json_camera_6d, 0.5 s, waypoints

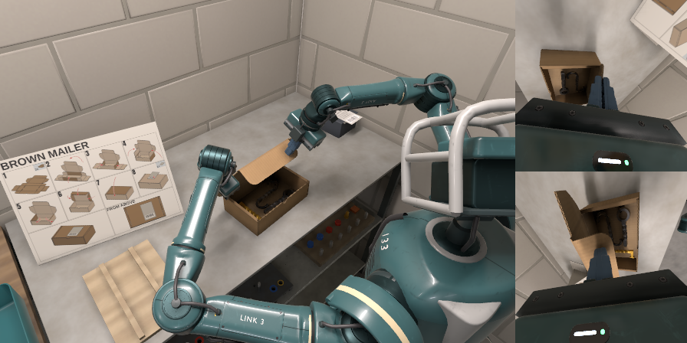R 97 -63 1010, -36 57 74, 64 73 -25, 0. L -103 42 932, -6 32 95, -67 -71 20, 2. Base. Camera 825, 0 -74 -67
{"right": {"position": [0.097, -0.063, 1.010], "rotation": [0.681, -0.383, 0.624, 0.638, 0.729, -0.250], "gripper": 0.000}, "left": {"position": [-0.103, 0.042, 0.932], "rotation": [-0.736, 0.627, -0.255, -0.674, -0.712, 0.196], "gripper": 0.002}, "base": [0.000, 0.000, 0.000]}

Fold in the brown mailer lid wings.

{"right": {"position": [0.121, -0.121, 1.023], "rotation": [0.630, -0.359, 0.689, 0.652, 0.726, -0.218], "gripper": 0.032}, "left": {"position": [-0.102, 0.042, 0.932], "rotation": [-0.731, 0.632, -0.258, -0.681, -0.704, 0.203], "gripper": 0.000}, "base": [0.000, 0.000, 0.000]}
